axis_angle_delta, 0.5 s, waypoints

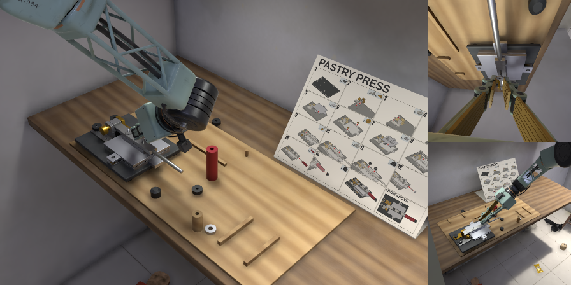R 972 -9 116, 15 75 -65, -98 20 0, 18. Base. Camera 382 -864 844, 56 57 -60, 71 -70 0

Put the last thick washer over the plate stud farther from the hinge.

position: -0.1 0.0 -0.5; rotation: 1.00 -0.06 -0.06 0.7; gripper: 1.2
base: 0.0 0.0 0.0
